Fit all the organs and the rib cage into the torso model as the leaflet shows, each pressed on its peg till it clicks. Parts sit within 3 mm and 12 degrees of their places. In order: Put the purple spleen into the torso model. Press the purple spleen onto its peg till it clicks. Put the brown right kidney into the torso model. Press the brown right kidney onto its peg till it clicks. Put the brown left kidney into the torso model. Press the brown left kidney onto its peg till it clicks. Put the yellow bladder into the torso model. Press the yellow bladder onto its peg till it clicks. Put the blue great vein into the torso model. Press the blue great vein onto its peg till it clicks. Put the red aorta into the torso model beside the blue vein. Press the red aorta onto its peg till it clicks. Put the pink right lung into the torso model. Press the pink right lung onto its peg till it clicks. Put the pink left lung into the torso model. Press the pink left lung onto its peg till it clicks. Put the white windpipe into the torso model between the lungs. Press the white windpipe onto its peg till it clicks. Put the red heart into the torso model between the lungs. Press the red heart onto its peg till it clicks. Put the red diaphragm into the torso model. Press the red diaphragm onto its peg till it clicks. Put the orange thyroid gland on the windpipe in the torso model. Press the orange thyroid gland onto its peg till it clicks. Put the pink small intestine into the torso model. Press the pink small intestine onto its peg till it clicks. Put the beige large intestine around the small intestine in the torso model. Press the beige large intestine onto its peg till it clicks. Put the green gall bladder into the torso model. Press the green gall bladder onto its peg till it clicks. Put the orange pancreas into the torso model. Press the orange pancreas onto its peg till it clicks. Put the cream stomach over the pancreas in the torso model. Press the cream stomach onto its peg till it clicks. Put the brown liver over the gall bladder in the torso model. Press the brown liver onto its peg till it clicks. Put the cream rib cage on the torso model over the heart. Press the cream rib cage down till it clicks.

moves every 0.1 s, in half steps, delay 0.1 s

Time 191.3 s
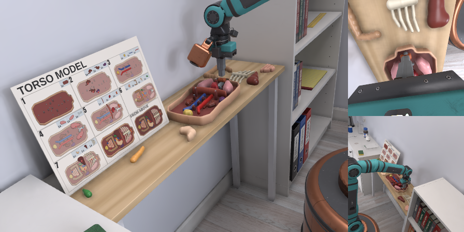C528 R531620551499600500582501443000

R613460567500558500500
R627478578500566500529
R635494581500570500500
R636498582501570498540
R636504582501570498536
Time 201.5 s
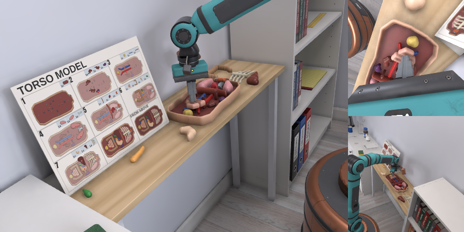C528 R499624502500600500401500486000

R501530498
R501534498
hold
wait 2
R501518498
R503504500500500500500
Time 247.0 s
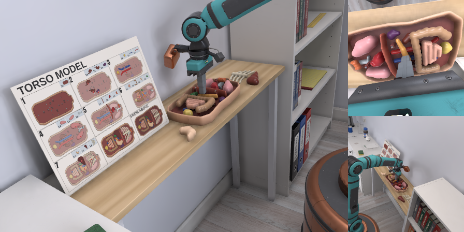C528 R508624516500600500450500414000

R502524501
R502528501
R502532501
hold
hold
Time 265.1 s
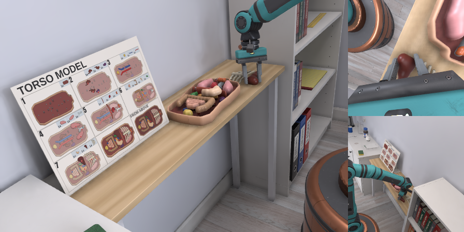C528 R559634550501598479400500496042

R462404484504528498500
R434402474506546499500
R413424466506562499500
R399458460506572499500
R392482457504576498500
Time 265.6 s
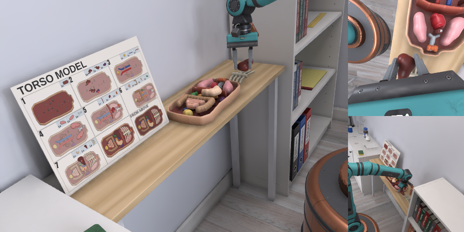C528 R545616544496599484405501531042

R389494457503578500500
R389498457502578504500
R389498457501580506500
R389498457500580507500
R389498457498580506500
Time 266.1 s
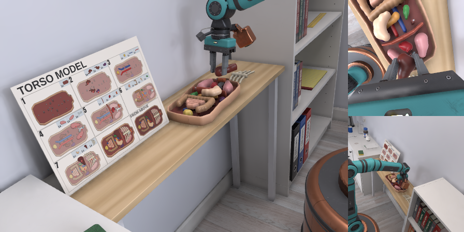C528 R522616536488599491435499576042

R390504459495578506500
R404508464495568506500
R425516473495554506500
R451516482498536506500
R473518489499520504500
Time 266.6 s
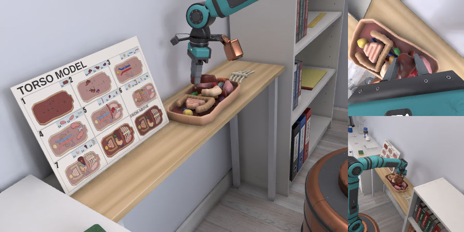C528 R500618528480598497484500599042

R489512494
hold
hold
hold
hold
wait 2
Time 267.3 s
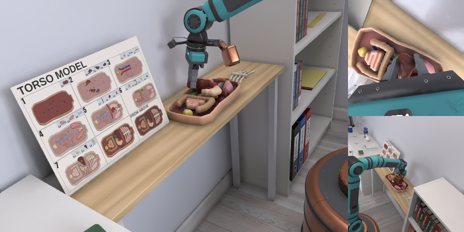C528 R499620528479598498487500599042

hold
R498502499499498502500
R497504498499496504500
R497508498
R500508497500496503500
R501508498
R503508500
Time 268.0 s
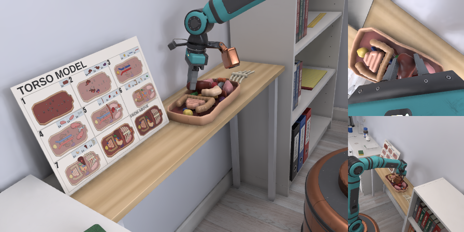C528 R498622527478597497485500599042

R503506500
R503504500
hold
hold
hold
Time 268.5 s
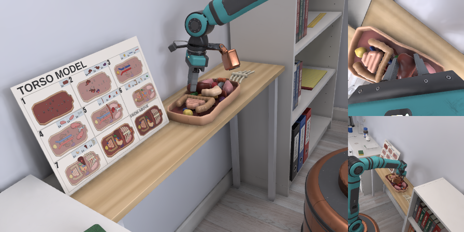C528 R498623528478597497484500599042

hold
hold
R501498498500500500513
hold
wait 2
R504490501501500496500
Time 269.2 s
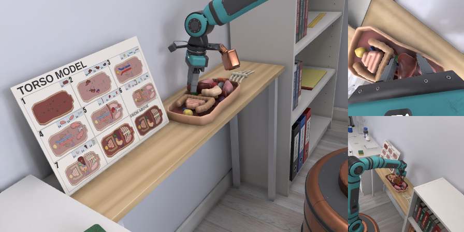C528 R498623527478597497484500599055

R510472503504500485500
R516462505505500474500
R522462507505500464500
R521474506504500465500
R515486504
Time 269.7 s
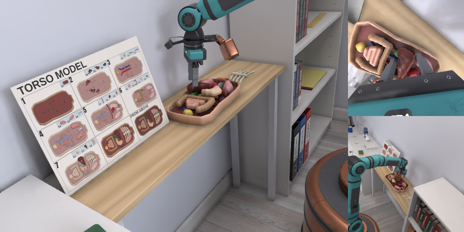C528 R501618529496600499484500599055

hold
R504496498
hold
R501498498500500500460
R501498498500500500460
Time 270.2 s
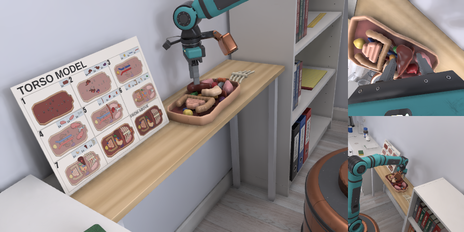C528 R502617529500600500484500599053

R500498500500500500460
R501498498500500500480
hold
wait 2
R500504500
R500510500
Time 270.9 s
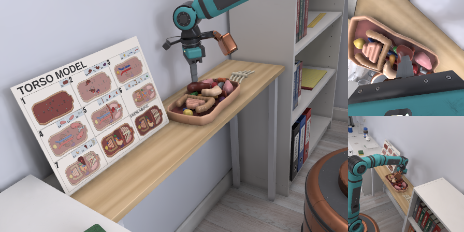C528 R502617529500600500484500599000

R502520501
R503522500
R503528500
R503532500
R503534500
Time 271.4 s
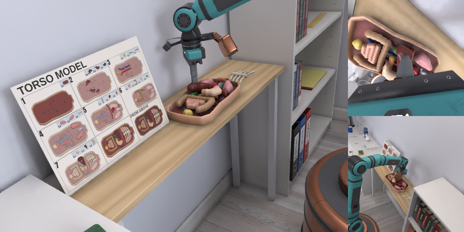C528 R502618529500600500484500599000

R503532500
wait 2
R501516498500500500500
R501504498
R501502498
R501500498
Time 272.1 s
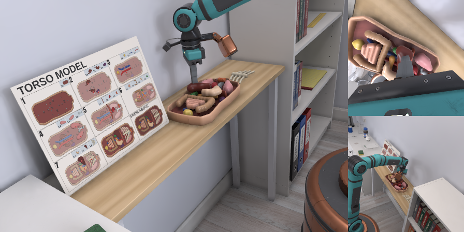C528 R502619529500600500484500599000

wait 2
R507478500
R519458505500498500500
R552450517500488503500
R582460531499472502500
R586478539498450503500
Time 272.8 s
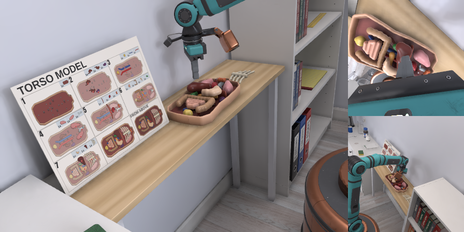C528 R505614530500600500482500598000

R572490538499430502531
R553498533499416504500
R545498530499410504540
R541498529499410504524
R536498528501410506517
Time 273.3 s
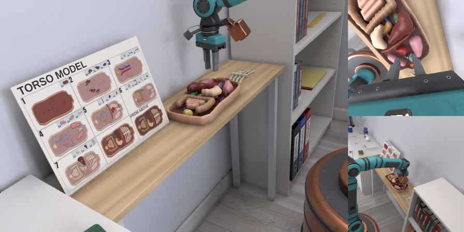C528 R520611538497600497436501577040

R535498527501410506500
R533496526502410507511
R533496526502410507500
R532498524501410508510
R530498526501410508500
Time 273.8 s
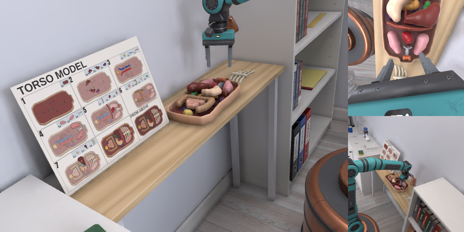C528 R528611544496600494401496511077

R529498525503410510509
R529498525503410510500
R530498523503410510500
R530498526503410510500
R530498526504410511500
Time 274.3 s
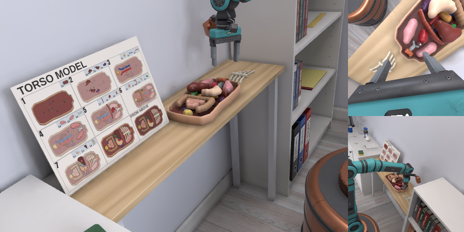C528 R534611549494599491413490451087

R529496528503410512500
R528496526503410512500
R526496528505410514500
R526498528506410512500
R528498529505412514500
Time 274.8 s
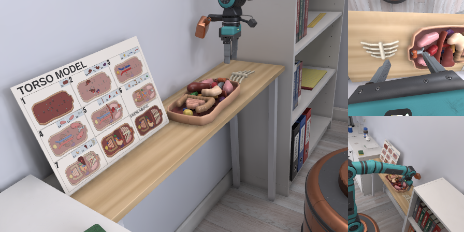C528 R540611556491599488466486407087

R527498531505412514500
R527498534506412515500
R524498534506412515500
R524504538506412515500
R518518542506414515500
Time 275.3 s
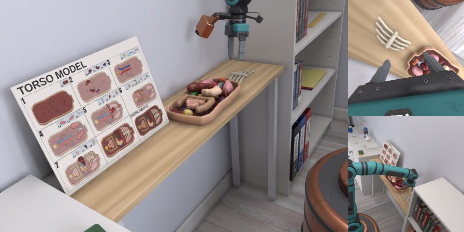C528 R546611563489598486533490406087

R517552541507424513500
R513584533506438512500
R510590520502460507500
R505574509502478504500
R503546502
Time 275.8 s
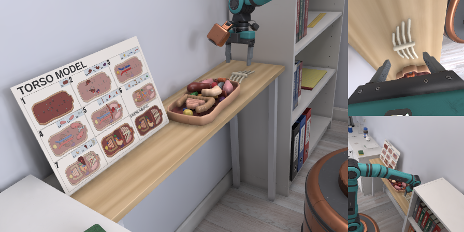C528 R549625571487598483578499438087

R503526500
R501512498
hold
hold
hold
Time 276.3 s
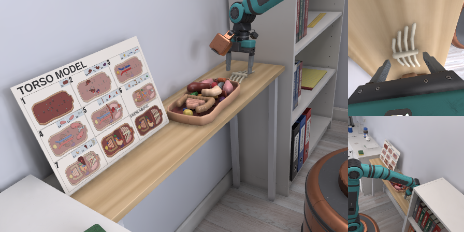C528 R549630572487598483579500439087

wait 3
R501512498500500500493
R501524498
R503528500
R502518497
R502508497
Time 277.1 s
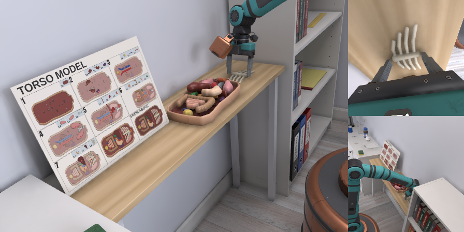C528 R549634572487598483579500439080

hold
R501498498
hold
hold
R501496498500500500497
R501498498500500500496
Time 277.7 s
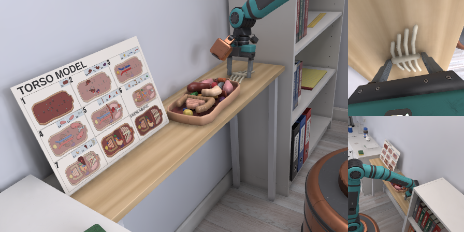C528 R549635572487598483579500439080

R501498498500500500497
hold
R501496498500500500497
hold
hold
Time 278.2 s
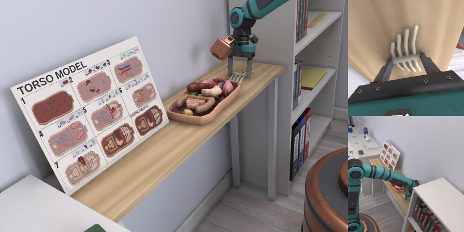C528 R549635572487598483579500439073

hold
R500486497
R500466497501502498500
R491436488501514498500
R481410473502534497500
R466408459504554495500
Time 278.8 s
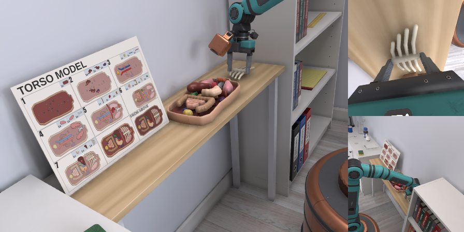C528 R548629571487598484577499436073

R456428446504566495500
R451456442504574495500
R448478440504578498500
R451490439503578500500
R451496439503578502500
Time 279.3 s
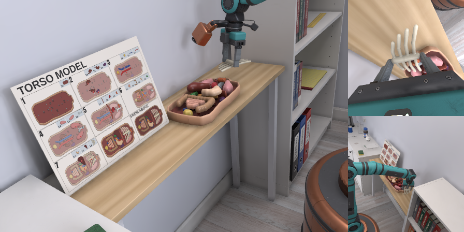C528 R538617559486599494534499406073

R451496439502578504500
R449496438502580504500
R451500439501576506500
R453502443502572507500
R461502452501562508500
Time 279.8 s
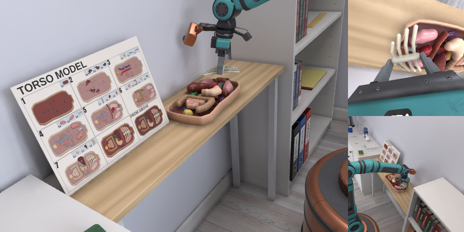C528 R527617547484599505475501403073

R471502465501548506500
R483504477499532504500
R489506484500518503500
R495504491500508503500
hold
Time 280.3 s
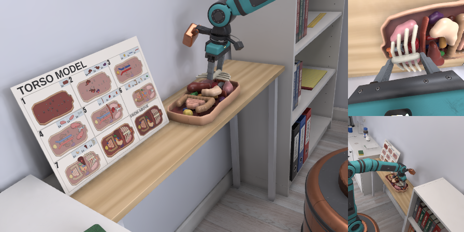C528 R521618540483598511448500415073

hold
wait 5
R501506498
R501512498
R501516498
R503512500
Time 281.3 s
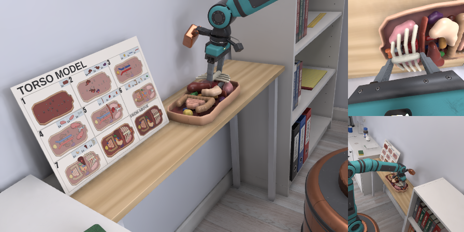C528 R521620540482598511447500415073

R503508500
R501504498
hold
hold
hold
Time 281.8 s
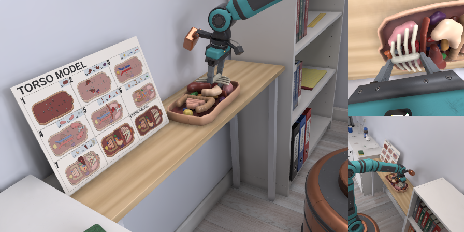C528 R521622540482598511447500415073

hold
hold
R501500498500502500512
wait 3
R503492500498502499500
R503482500496508495500
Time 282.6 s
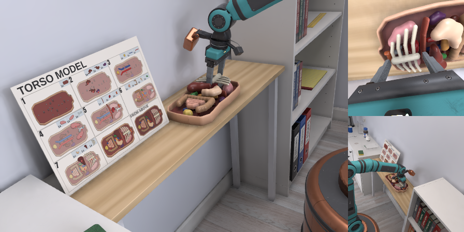C528 R521622540483598511446500416085

R506476499490518490500
R507478498485528483500
R507482498483534479500
R507486498483532479500
R505490496488524483460
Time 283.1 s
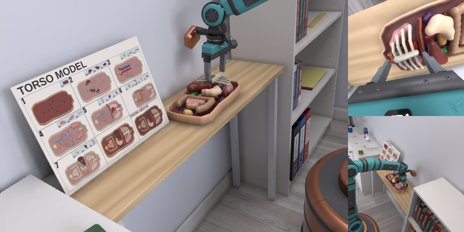C528 R522618540496600503431499428085

R505492496493514490460
R502494497498506496460
R503498500500502500460
R503498500500500500460
R503498500500500500478
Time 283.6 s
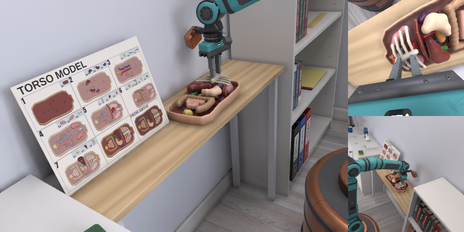C528 R523617539500600500426500432011

R501498498
hold
R501500498
R501504498
R501512498
R501520498
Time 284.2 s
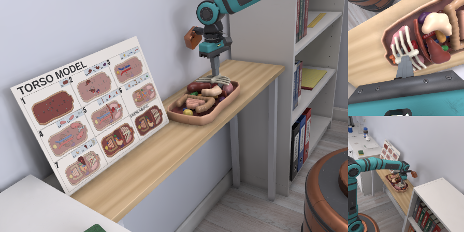C528 R523618539500600500426500432000

R501524498
R500530500
R500534500
hold
hold
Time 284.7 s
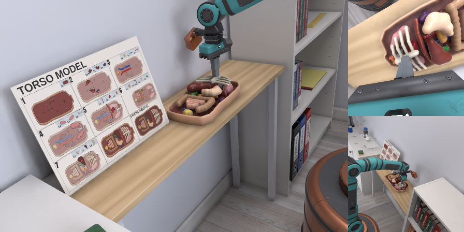C528 R523619539500600500426500432000

R501532498
hold
hold
R501516498
R501504498
R501500498
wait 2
R501478498
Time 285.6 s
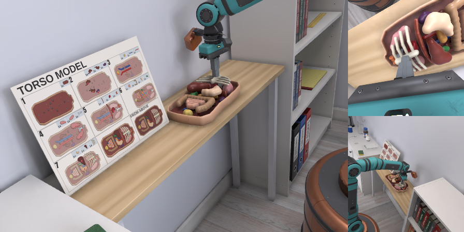C528 R523619539500600500426500432000

R504450498
R508406496
R517376491
R539364479
R564374466500500500510
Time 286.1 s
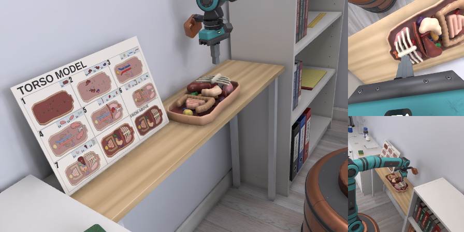C528 R524603539500600500426500432000

R593414451500500500506
R608454444500500500540
R599486447500500500540
R575498462500500500540
R543500477498500499540
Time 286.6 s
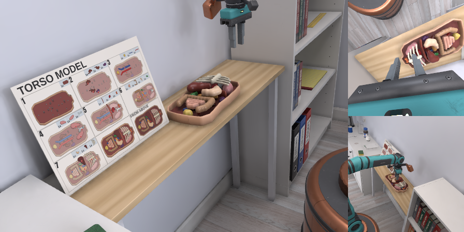C528 R545589528499600500426500432042

R519500492498500499538
R505498496
hold
hold
hold
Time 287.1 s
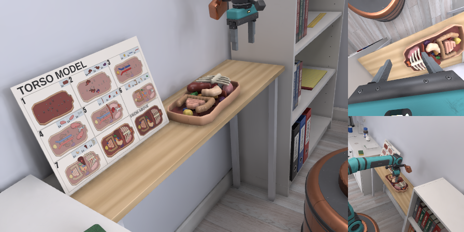C528 R547589526500600500426500432080

hold
hold
hold
hold
hold
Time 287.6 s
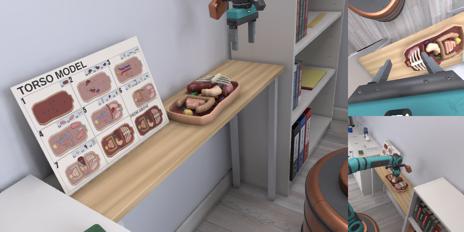C528 R547589526500600500426500432080

done
